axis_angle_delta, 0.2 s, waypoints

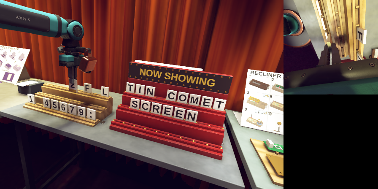R 437 -171 189, 0 1 -100, 98 -21 0, 7. Camera -261 -570 400, 94 9 -32, 12 -99 9

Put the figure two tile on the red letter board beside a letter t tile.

position: -0.8 -7.0 0.2; rotation: -0.98 0.19 -0.02 0.7; gripper: 0.0
